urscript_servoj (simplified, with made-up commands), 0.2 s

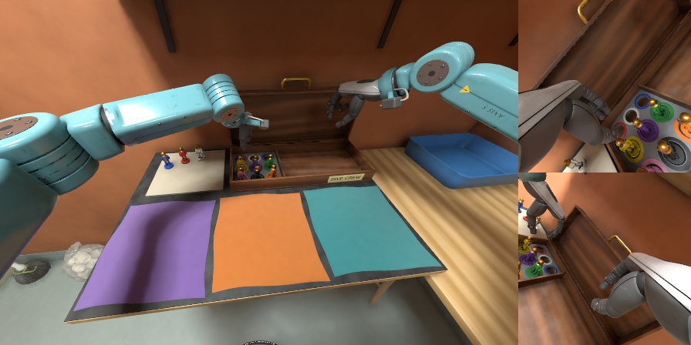R joints 102 56 -74 92 -95 52 -172, 644 -246 199, 26 15 -95, 83 48 30, 11, tips 15 28 124, 16 65 125, 7 44 74. L joints 104 14 -88 78 55 -69 59, 660 14 117, 12 -1 -99, -98 18 -12, 27, tips 15 -26 124, 21 -68 125, 4 -68 125. Torso joints 227. Base. Head -3 43. Camera 185 -4 426, 73 -4 -68, -5 -100 0
right: servoj([1.7864, 0.9738, -1.2991, 1.6078, -1.6653, 0.9138, -3.0068])
right: rq_move(227)
right: set_thumb([0.015, 0.028, 0.124])
right: set_index([0.016, 0.065, 0.125])
right: set_middle([0.007, 0.044, 0.074])
left: servoj([1.8203, 0.2471, -1.5317, 1.3590, 0.9633, -1.2045, 1.0354])
left: rq_move(183)
left: set_thumb([0.015, -0.026, 0.124])
left: set_index([0.021, -0.068, 0.125])
left: set_middle([0.004, -0.068, 0.125])
set_torso([0.227])
set_base([0.000, 0.000, 0.0000])
set_head([-0.0508, 0.7499])

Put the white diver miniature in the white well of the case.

right: rq_move(226)
right: set_index([0.015, 0.064, 0.125])
right: set_middle([0.007, 0.044, 0.073])
left: servoj([1.8109, 0.3483, -1.5071, 1.3998, 1.0014, -1.1964, 0.9656])
left: rq_move(184)
left: set_thumb([0.015, -0.025, 0.124])
left: set_index([0.021, -0.067, 0.125])
set_base([0.000, 0.000, 0.0001])
set_head([-0.0509, 0.7475])
